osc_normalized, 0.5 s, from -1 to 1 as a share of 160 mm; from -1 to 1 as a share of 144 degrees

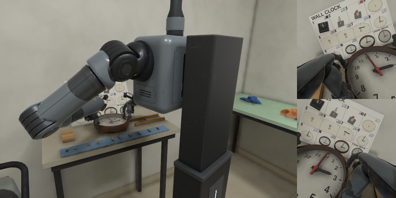R 486 -98 60, 8 25 -97, 92 -38 -2, 28, tips 17 15 108, 27 77 109, 6 44 75, -13 41 66. L 531 94 61, -4 -26 -97, -100 6 2, 29, tips 17 -15 108, 27 -77 109, 6 -43 74, -13 -40 67. Base. Camera -386 535 483, 70 -66 -27, -68 -73 1

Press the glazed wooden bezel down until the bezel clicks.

[-0.002, -0.001, -0.062, 0.000, 0.000, 0.000, 0.37, -0.009, -0.006, 0.000, 0.000, 0.000, 0.000, 0.000, 0.000, 0.000, 0.000, 0.000, 0.000, 0.002, 0.000, -0.063, 0.000, 0.000, 0.000, 0.40, 0.000, 0.000, 0.000, 0.000, 0.000, 0.000, 0.000, 0.000, 0.000, 0.000, 0.000, 0.000, 0.000, 0.000, 0.000]
